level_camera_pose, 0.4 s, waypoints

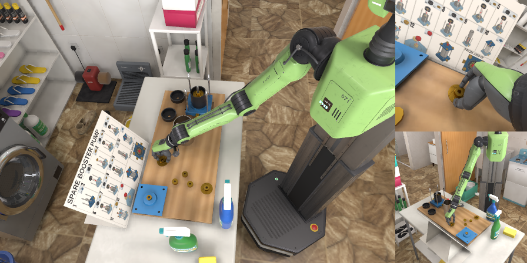R -240 1132 577, -4 99 -15, -97 0 24, 19, tips 15 23 124, 15 70 125, 6 44 75, -10 40 66. Base. Camera 1169, -6 84 54, 100 7 0
R440783394496599485403500524019t500500500i500500500m500500500r500500500 B500500500

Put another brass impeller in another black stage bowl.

R440783394496599485403500524012t500505500i500495500m499500500r500499500
